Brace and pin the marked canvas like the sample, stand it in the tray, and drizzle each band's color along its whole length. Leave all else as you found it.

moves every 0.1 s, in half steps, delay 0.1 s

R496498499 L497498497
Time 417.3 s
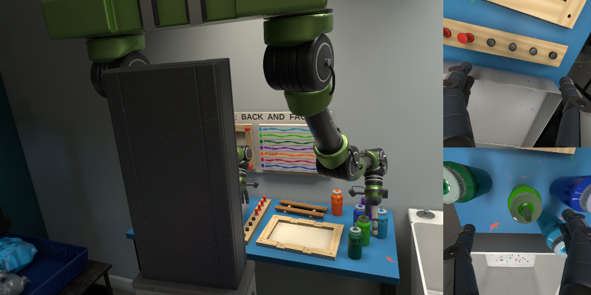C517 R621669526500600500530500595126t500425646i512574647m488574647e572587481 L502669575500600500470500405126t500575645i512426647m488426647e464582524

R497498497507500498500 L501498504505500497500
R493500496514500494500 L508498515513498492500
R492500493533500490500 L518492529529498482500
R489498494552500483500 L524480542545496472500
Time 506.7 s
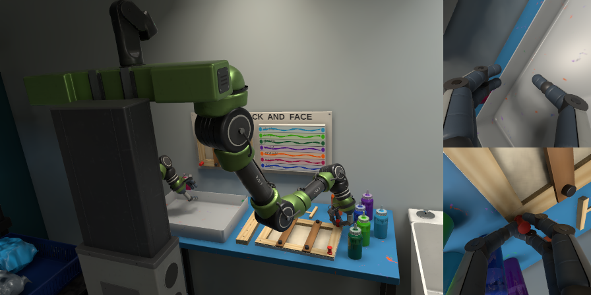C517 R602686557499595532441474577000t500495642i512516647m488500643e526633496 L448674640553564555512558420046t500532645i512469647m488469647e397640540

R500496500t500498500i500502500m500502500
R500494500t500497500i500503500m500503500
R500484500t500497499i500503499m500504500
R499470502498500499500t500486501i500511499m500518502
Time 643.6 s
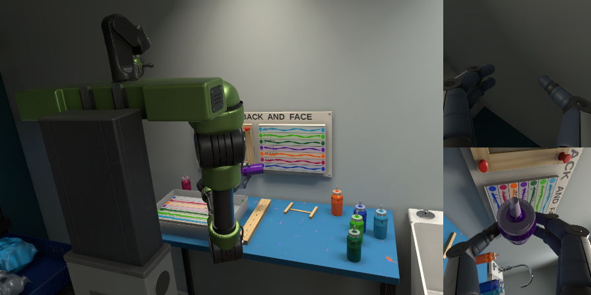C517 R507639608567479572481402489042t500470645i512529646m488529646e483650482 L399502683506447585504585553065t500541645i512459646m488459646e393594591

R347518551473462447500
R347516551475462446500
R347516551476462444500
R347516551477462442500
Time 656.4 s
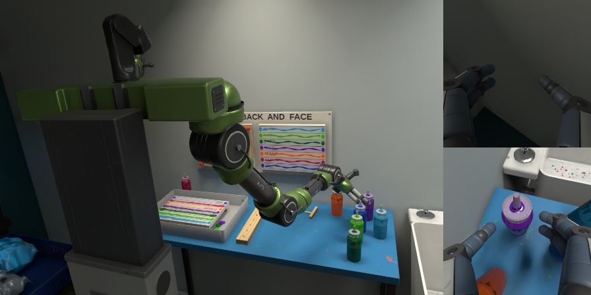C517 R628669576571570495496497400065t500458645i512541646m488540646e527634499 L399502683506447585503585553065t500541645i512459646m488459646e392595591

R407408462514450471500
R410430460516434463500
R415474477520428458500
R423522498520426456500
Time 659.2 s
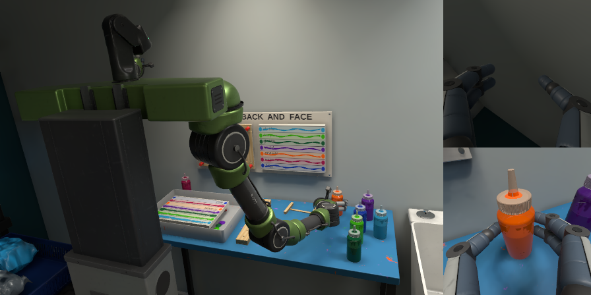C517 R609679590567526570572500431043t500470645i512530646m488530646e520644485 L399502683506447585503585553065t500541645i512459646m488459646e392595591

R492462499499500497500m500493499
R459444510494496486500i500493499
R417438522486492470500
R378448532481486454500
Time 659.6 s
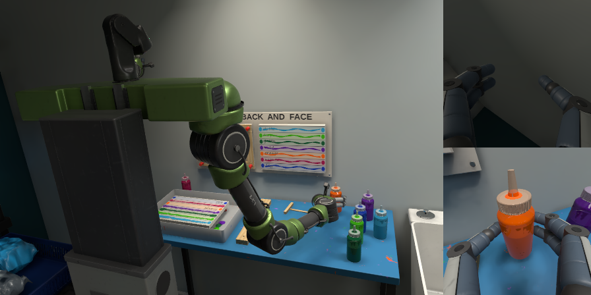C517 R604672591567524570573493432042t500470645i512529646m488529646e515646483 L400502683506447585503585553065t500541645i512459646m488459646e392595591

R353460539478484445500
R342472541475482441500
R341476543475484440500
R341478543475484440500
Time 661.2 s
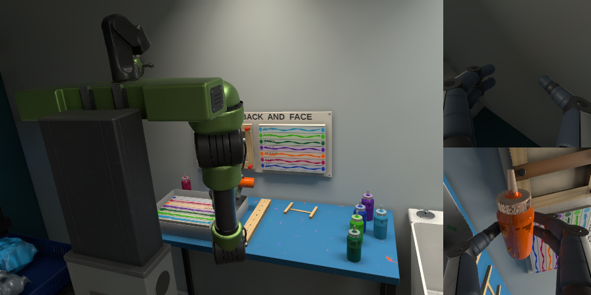C517 R498658621540491591498400491042t500470645i512529646m488529646e485650483 L399502683506447585504585553065t500541645i512459646m488459646e393595591

R344496542475484441500
R342496541475482440500
R342496541473482439500
R342496541473482439500
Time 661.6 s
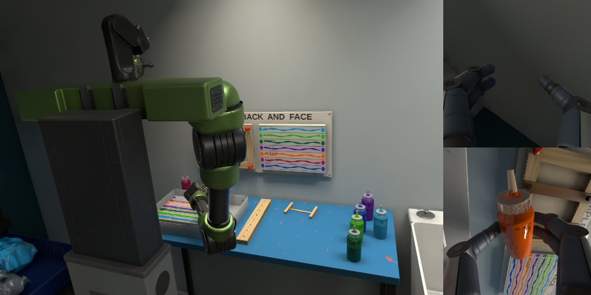C517 R471658629528493596464407504042t500470645i512529646m488529646e476646494 L399502684506447585504585553065t500541645i512459646m488459646e393594591

R344494542473484441500
R344494542473484441500
R344494542473484441500
R352494541476484444500
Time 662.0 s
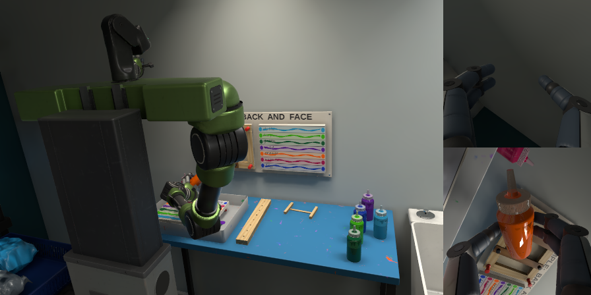C517 R445658637518500598433427513042t500470645i512529646m488529646e462636507 L399502683506447585504585553065t500541645i512459646m488459646e393594591

R362496537477484448500
R395506527481488460500
R430520515487492475500
R467524504494496487500
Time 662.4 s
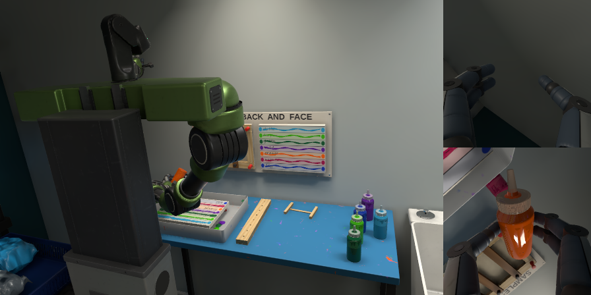C517 R424659643512508599416448514042t500470645i512529646m488529646e448618520 L399502684506447585504585553065t500541645i512459646m488459646e393594591

hold
hold
hold
hold
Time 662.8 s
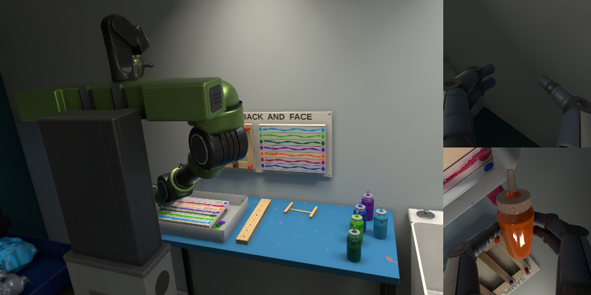C517 R423661643511508599415450514042t500470645i512529646m488529646e445613524 L399502683506447585504585553065t500541645i512459646m488459646e393594591

R502496494498500499500
hold
hold
hold
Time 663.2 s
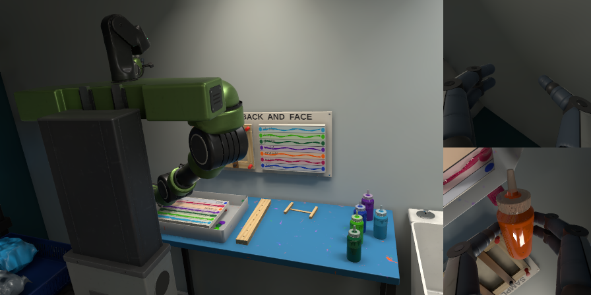C517 R423661643511509599414450514042t500470645i512529646m488529646e445612524 L399502683506447585504585553065t500541645i512459646m488459646e393594591

hold
R516496488
R534496479t500515495i500489497m500489497
R564496464t500525491i500481495m500482495
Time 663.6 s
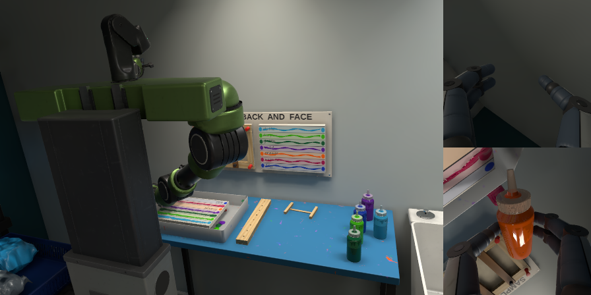C517 R424661642511510599414450515042t500470645i512529646m488529646e447617521 L399502684506447585504585553065t500541645i512459646m488459646e393594591

R589496453t500527490i500479494m500479494
R607496448t500527490i500478493m500478494
R611494448
R611494448i500478493
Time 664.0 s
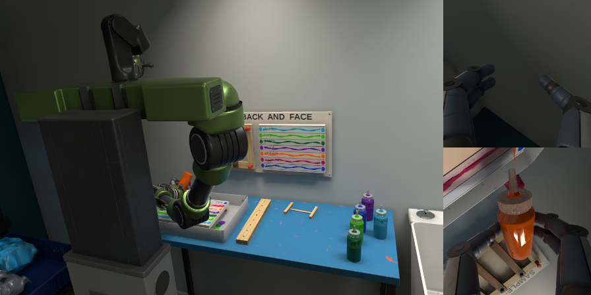C517 R440661635511510599414450515039t500472644i512528646m488528646e461635507 L399502683506447585503585553065t500541645i512459646m488459646e393594591

R608494446
R605496448
R600496450
R594498455
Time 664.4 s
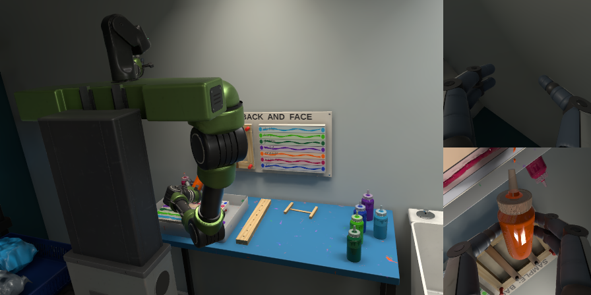C517 R458661626511510599414450514039t500472644i512528646m488528646e472645494 L399502683506447585504585553065t500541645i512459646m488459646e393594591

R588496457
R587498459
R584496460
R584498460
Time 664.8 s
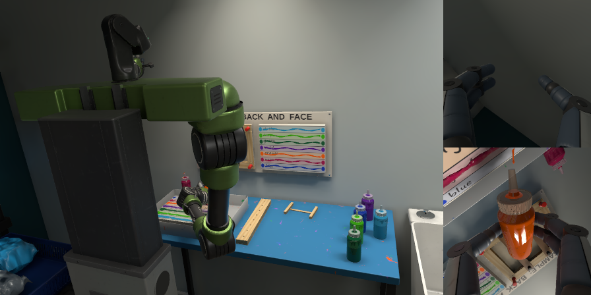C517 R473661620511510599414450514039t500472644i512528646m488528646e479649485 L399502683506447585504585553065t500541645i512459646m488459646e393595591

R582498459502500501500
R585498458
R582498459
R573498463
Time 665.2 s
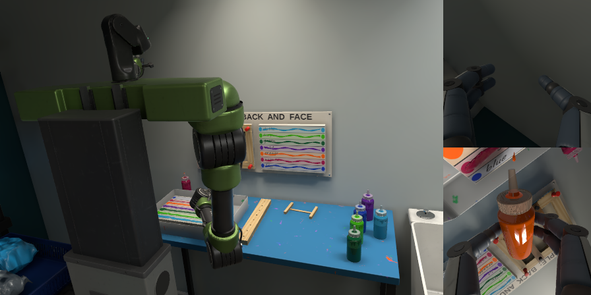C517 R487661613511509599415450514039t500472644i512528646m488528646e484651476 L399502683506447585504585553065t500541645i512459646m488459646e393595591

R558498470
R538498481
hold
hold
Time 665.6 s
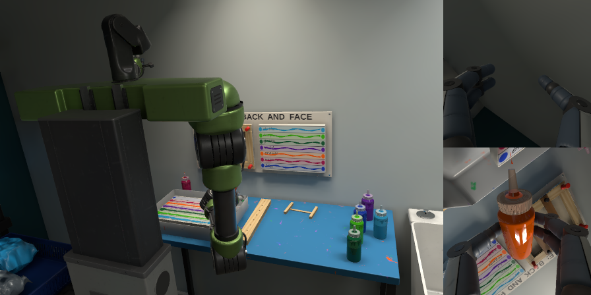C517 R494661610511509599414450514039t500472644i512528646m488528646e486652471 L399502683506447585504585553065t500541645i512459646m488459646e392595591

hold
hold
hold
hold
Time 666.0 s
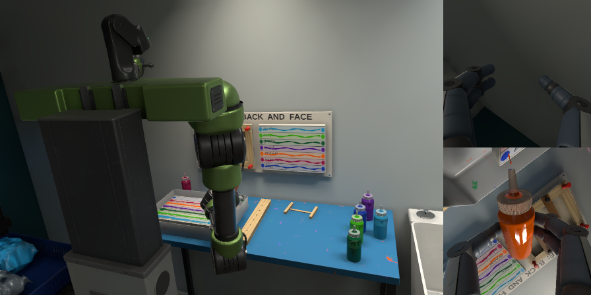C517 R494661610511509599414450514039t500472644i512528646m488528646e486652471 L399502683506447585504585553065t500541645i512459646m488459646e392595591

hold
hold
hold
hold
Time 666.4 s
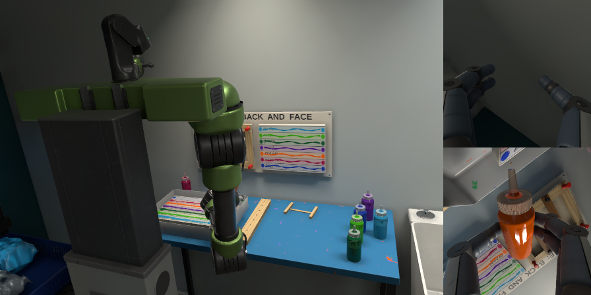C517 R494661610511509599414450514039t500472644i512528646m488528646e486652471 L399502683506447585504585553065t500541645i512459646m488459646e393595591

hold
hold
hold
hold
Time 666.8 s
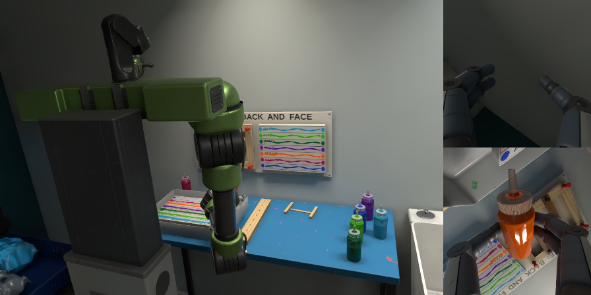C517 R494661610511509599414450514039t500472644i512528646m488528646e486652471 L399502683506447585504585553065t500541645i512459646m488459646e392595591

hold
hold
hold
hold
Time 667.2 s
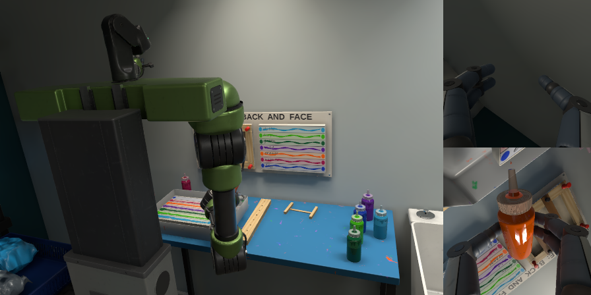C517 R494661610511509599414450514039t500472644i512528646m488528646e486652471 L399502683506447585504585553065t500541645i512459646m488459646e392595591

R510484495503502505500t500523492i500480494m500480494
R525474493508504515500t500518495i500484496m500484496
R563478487517512537500t500515497i500486497m500487497
R599496479527518561500t500513497i500488497m500489497
